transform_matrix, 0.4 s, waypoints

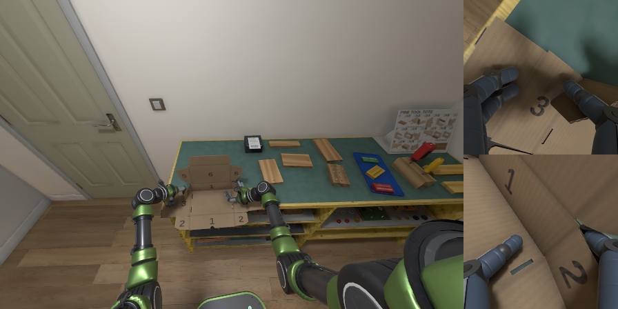R 643 -78 31, 74 56 -38, 67 -56 48, 54, tips 0 -31 144, 12 35 147, -12 47 145. L 625 205 39, 36 -13 -92, 43 -86 29, 54, tips 0 36 145, 12 -35 146, -12 -35 146. Base. Camera 110 -12 840, 70 -10 -71, -15 -99 0
right matrix: -0.055 0.671 0.739 0.643 0.609 -0.564 0.557 -0.078 0.791 0.481 -0.378 0.031; gripper: 0.054; thumb: 0.000 -0.031 0.144; index: 0.012 0.035 0.147; middle: -0.012 0.047 0.145
left matrix: 0.828 0.427 0.363 0.625 0.498 -0.858 -0.128 0.205 0.257 0.287 -0.923 0.039; gripper: 0.054; thumb: 0.000 0.036 0.145; index: 0.012 -0.035 0.146; middle: -0.012 -0.035 0.146
base: 0.000 0.000 0.000

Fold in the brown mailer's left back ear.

right matrix: -0.042 0.679 0.733 0.640 0.587 -0.577 0.568 -0.074 0.809 0.454 -0.374 0.018; gripper: 0.052; thumb: 0.000 -0.035 0.146; index: 0.012 0.031 0.146; middle: -0.012 0.038 0.147
left matrix: 0.806 0.177 0.565 0.623 0.273 -0.958 -0.089 0.155 0.526 0.225 -0.820 0.048
base: 0.000 0.000 0.001
